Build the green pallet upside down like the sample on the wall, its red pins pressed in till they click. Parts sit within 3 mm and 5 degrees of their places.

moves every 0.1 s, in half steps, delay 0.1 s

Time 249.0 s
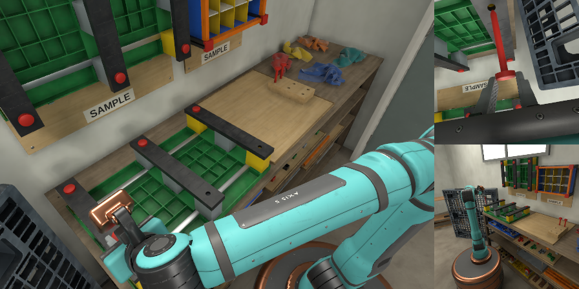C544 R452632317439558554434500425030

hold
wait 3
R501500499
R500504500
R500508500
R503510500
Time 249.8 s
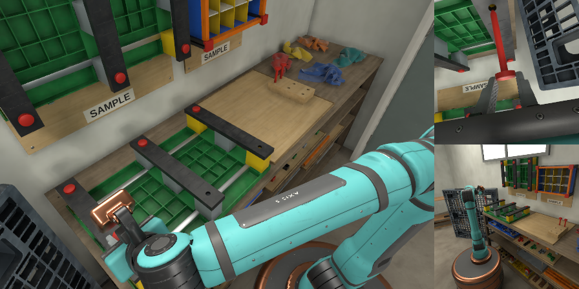C544 R452633317439558554434500425030

R504510499
R504512499
R503512500
R503512500
R503512500
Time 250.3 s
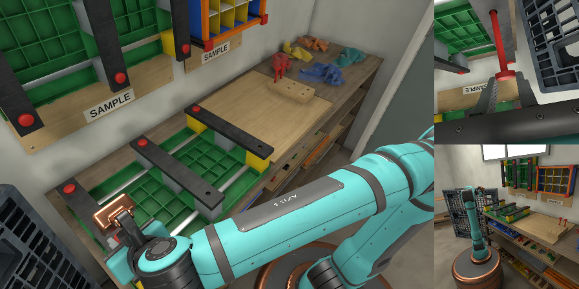C544 R452636317439558554434500425030

R501512499
R501508499
R503504500
hold
hold
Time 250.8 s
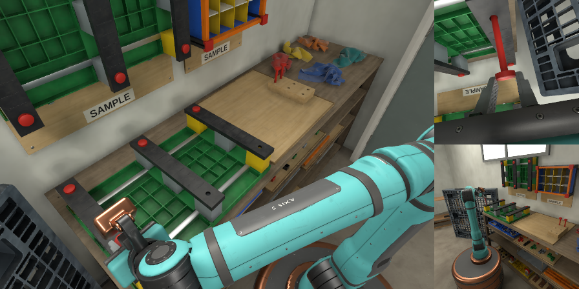C544 R452639317439558554434500425030

hold
hold
R503510500
R503526500
R503548500
R501562499
